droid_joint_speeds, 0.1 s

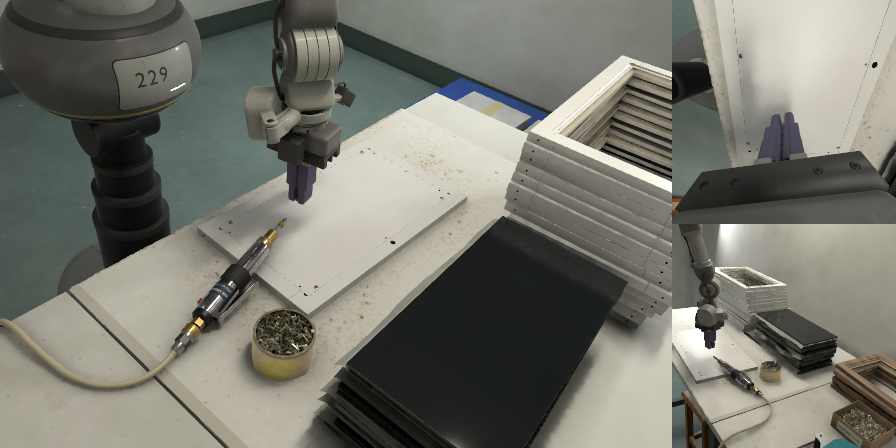R joints -11 56 -11 110 35 17 49, 472 22 836, 1 1 -100, 98 22 1, 6. Torso joints 213. Camera 926 -506 1357, -45 63 -64, 75 65 10

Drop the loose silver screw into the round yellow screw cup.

[0.49, -0.13, 0.21, -0.04, 0.21, 0.06, -0.05, 0.93, 0.000]
